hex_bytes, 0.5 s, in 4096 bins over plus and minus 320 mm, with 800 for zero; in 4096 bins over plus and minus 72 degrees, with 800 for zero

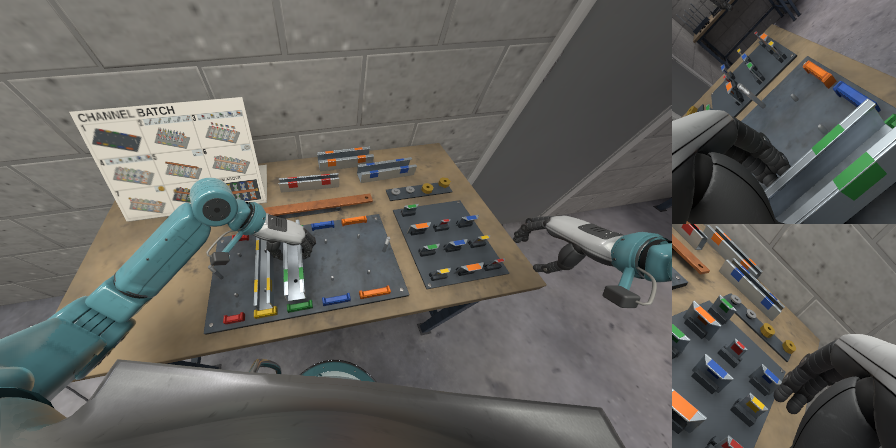R 406 412 227, -2 99 14, -19 -14 97, 50, tips 15 14 124, 21 79 125, 4 79 125. L -103 482 258, 0 100 0, -99 0 -17, 38, tips 15 -19 124, 21 -72 125, 4 -73 126. Base. Head 5 54. Camera 548, 0 81 59, 100 0 0

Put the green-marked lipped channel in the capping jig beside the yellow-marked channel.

8008008008008008007A68008008008008008008008008008027FF88F8047E87D6C1C800800800800800800800800800800800800800800
